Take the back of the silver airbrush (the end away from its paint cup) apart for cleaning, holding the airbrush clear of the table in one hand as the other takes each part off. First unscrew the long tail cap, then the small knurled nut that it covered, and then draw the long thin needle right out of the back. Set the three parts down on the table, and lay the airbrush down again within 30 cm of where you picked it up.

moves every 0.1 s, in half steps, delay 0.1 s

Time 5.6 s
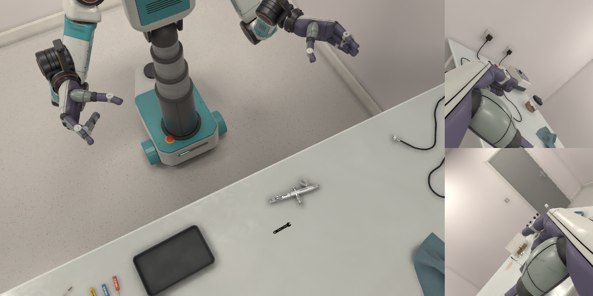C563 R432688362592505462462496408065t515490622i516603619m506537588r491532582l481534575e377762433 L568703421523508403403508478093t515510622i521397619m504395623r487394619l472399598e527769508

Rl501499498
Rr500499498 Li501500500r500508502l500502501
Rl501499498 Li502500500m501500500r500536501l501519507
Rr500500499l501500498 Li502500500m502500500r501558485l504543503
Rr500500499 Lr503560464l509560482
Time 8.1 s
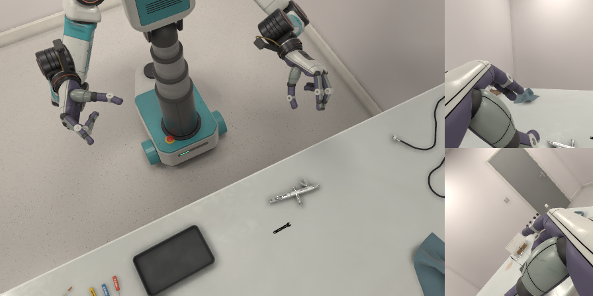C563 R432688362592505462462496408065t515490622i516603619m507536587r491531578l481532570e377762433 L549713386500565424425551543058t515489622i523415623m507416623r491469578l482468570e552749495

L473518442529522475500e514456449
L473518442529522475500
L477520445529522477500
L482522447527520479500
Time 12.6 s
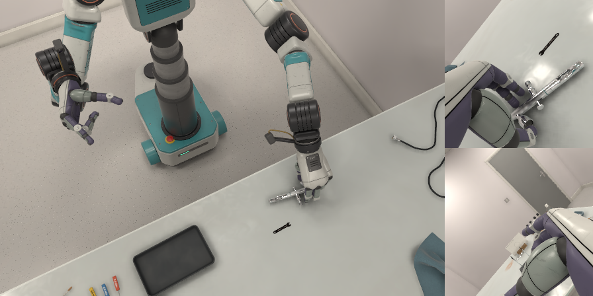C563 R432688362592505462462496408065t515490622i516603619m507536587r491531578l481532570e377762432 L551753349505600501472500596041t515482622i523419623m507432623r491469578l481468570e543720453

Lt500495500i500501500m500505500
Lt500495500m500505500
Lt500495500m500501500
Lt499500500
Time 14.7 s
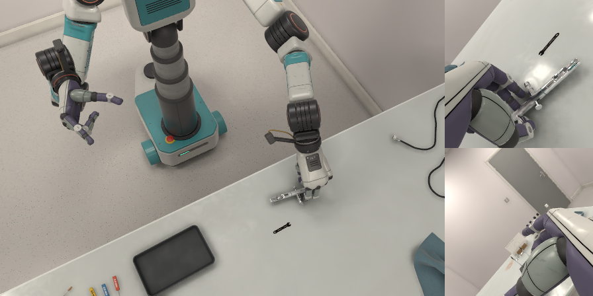C563 R432688362592505462462496408065t515490622i516603619m507536587r491531578l481532570e377762432 L551753349505600501472500596029t516474622i523424623m507437624r492471565l483469557e543720453

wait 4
L500496502
hold
hold
hold
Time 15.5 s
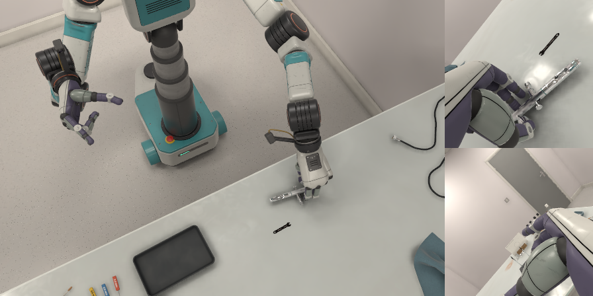C563 R432688362592505462462496408065t515490622i516603619m507536587r491531578l481532570e377762432 L551753349505600501472500596029t516474622i523424623m507437624r492471564l483469557e543720453

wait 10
Lt499496499m500505498r500500499
Lt500499500m500499500r500501500
Lt500501500i500499500r499500500
Lt500501500r500500499
Lt500501500i500498500m500500499r500499500
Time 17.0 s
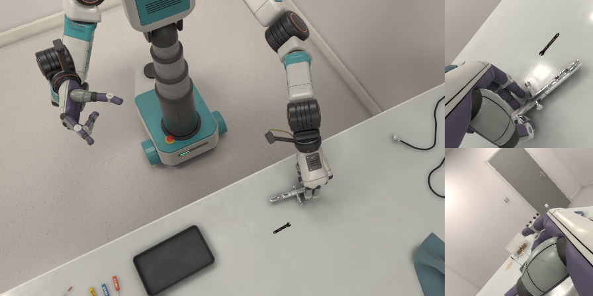C563 R432688362592505462462496408065t515490622i516603619m507536587r491531578l481532570e377762433 L551753349505600501472500596031t516475622i523423623m507435624r492472565l483469557e543720453

Lt500501500i500498500m500499500
Lt500502500i500498500m500497500
Lt500503500i500499500m500498500r500500499
Lt500502500i500501500
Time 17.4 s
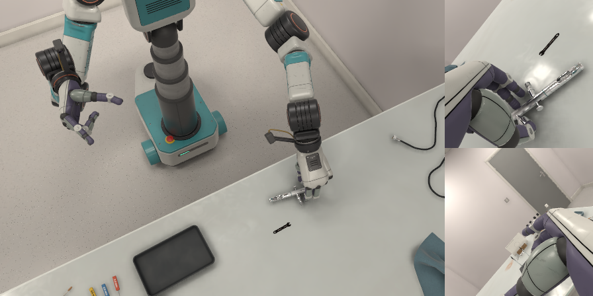C563 R432688362592505462462496408065t515490622i516603619m507536587r491531578l481532570e377762433 L551753349505600501472500596035t516477622i523421623m507434624r492471565l483469557e543720453

Lt499500500m500499500r500500503l500500503
Li500502500m500496499r499499505l500501505
Li500502500m500494499r499499505l500499509
Li500503500l500499506
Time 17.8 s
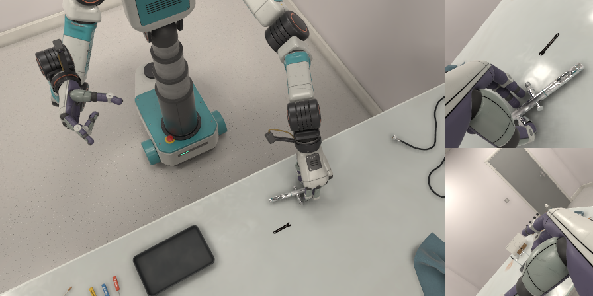C563 R432688362592505462462496408065t515490622i516603619m507536587r491531578l481532570e377762433 L551753349505600501472500596037t515478622i523423623m507430623r492470569l482470561e543720453

Lr500499503l500499504
Li501503500r500499503
Lr500499503l500499502
Lr499499503l500499502
L500500502t500496500i500502500m500504500r499500504l500499505
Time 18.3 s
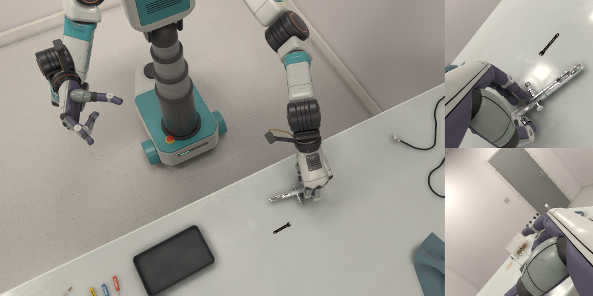C563 R432688362592505462462496408065t515490622i516603619m507536587r491531578l481532570e377762433 L551753349505600501472500596037t515478622i524426623m507426623r492469574l482468566e543720453

L502500502500502500500t500494500i500504500m500505500
L504500502500504500500i500504500m500505500
L502500502t500495500i500504500m500505500
Lt500498500i500504500m500505500
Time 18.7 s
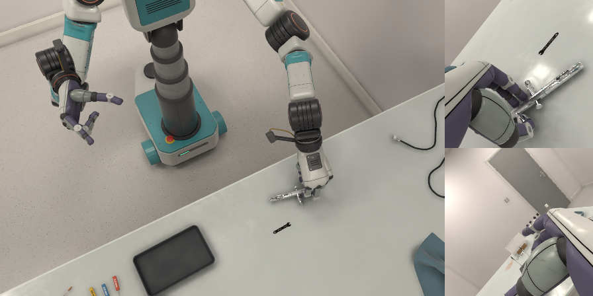C563 R432688362592505462462496408065t515490622i516603619m507536587r491531578l481532570e377762433 L551753349505600501474500596027t515473622i524430623m507431623r491469578l482468570e543720453

Lt500501500i500505500m500501500
Lt500498499i500502500m500502499
Lt500492498m499504499r500500499l501500500
Lt501487496i499502499m499506498r501501496l501500497
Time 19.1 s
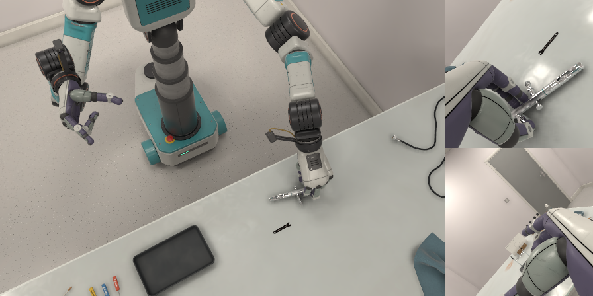C563 R432688362592505462462496408065t515490622i516603619m507536587r491531578l481532570e377762433 L551753350505600501473500596026t515473622i524433623m507433623r491469578l481468570e543720453

Lt501485496i499505499m499507498l502501496
Lt501487496r500501496
Lt500492498i499504499m500505498r500501496l502500496
Lr500501496l501501496
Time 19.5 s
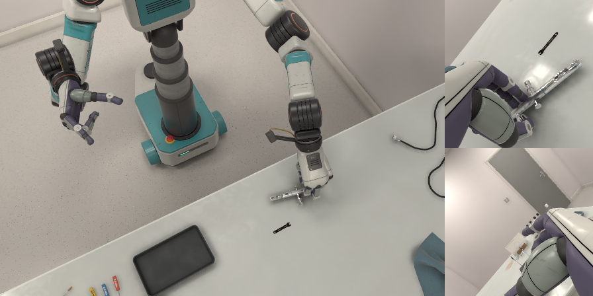C563 R432688362592505462462496408065t515490622i516603619m507536587r491531578l481532570e377762433 L551753350505600501474500596023t515471622i524433623m506433623r492470575l483469566e543720454

Lr500501496l501501496
Lr500501496l501501496
Lr500501496
Lr500501496
Lr500501496l500499498
hold
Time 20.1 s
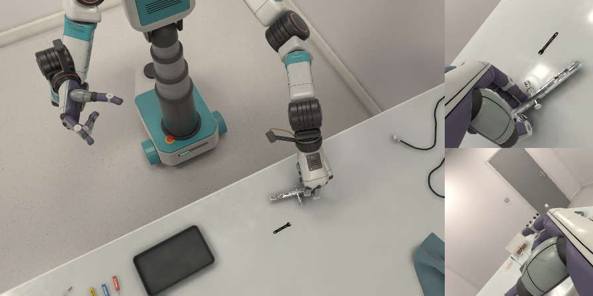C563 R432688362592505462462496408065t515490622i516603619m507536587r491531578l481532570e377762433 L551753350505600501474500596023t515471622i523433623m506433623r492472568l484470559e543720454

L498500504502500500500
L495502509r500499498
L492502513506500501500
L492500517514498502500
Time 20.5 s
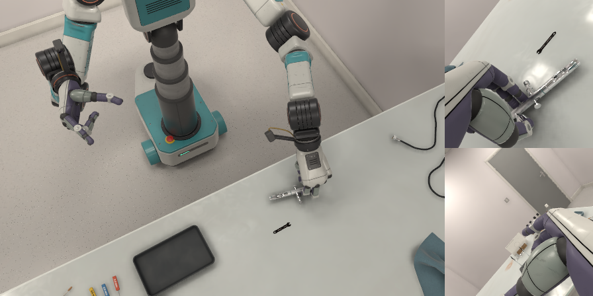C563 R432688362592505462462496408065t515490622i516603619m507536587r491531578l481532570e377762432 L550754351505600502473499596023t515471622i523433623m506433623r492472566l483469558e543721454

L492498517522498505500r500500497
L492498515526498505500
L492498513530500506500t500490497m500506498
L493500509533500506500t500491497
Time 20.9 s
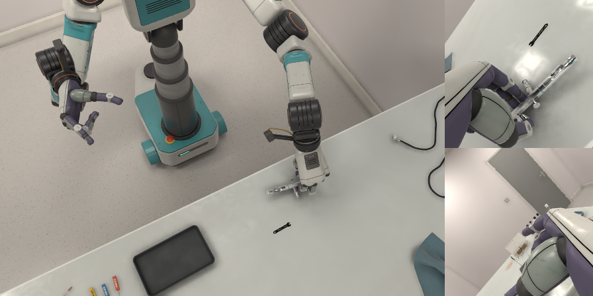C563 R432688362592505462462496408065t515490622i516603619m507536587r491531578l481532570e377762433 L549753355501598518472483595023t515471622i523433623m506433623r492472565l483469557e541717451

L493500505531498506500t500490497i500505499l501500500
L496502501526498503500t500489496m500506498
L498502502520500503500t500488496
L499502504
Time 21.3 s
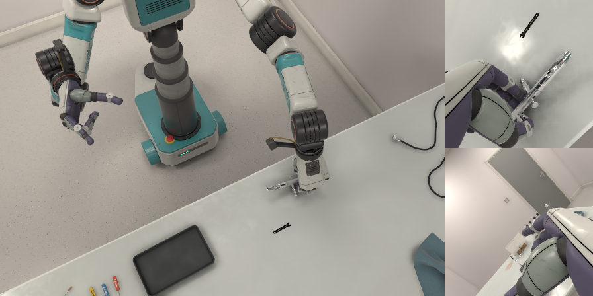C563 R432688362592505462462496408065t515490622i516603619m507536587r491531578l481532570e377762433 L548752356497592538473462589023t515471622i523434622m506434623r493472564l483469557e530704441

hold
hold
hold
Lt501485495i499505499m499508497
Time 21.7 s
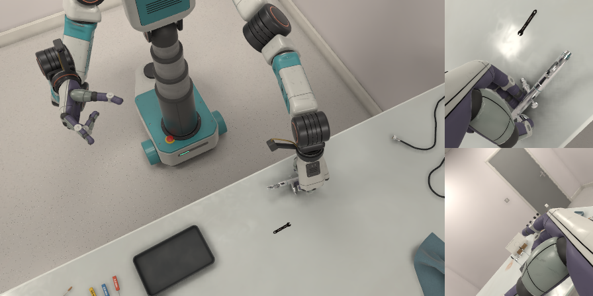C563 R432688362592505462462496408065t515490622i516603619m507536587r491531578l481532570e377762433 L548752356497591541473460588022t515471622i524434622m507434623r493472564l483469557e526700438

Lt502477492i499509498m499512496r499499499l500500501
L500502502t502476491
Li499509498
Lr500500498l501500500
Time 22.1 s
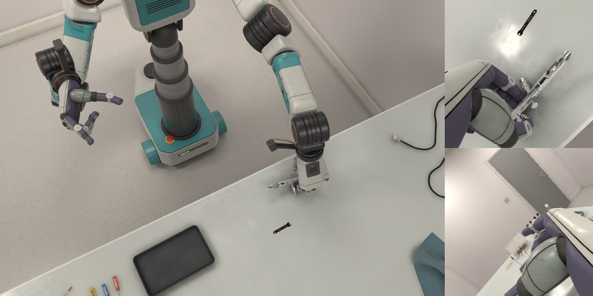C563 R432688362592505462462496408065t515490622i516603619m507536587r491531578l481532570e377762433 L547752356497591541473460588022t515471622i524435622m506434623r492471565l483469557e526700438

hold
Rt500502500i500499500
Rt500505500i499496501 L500494502
R502500500t500509500i499493502 L498486504
R512498502504502501500t500510500i500491503 L498482504t502480492i499508498m500510496
R526496501510502501500t500510499i500490501 L499478504t502483495i499506499m500509497
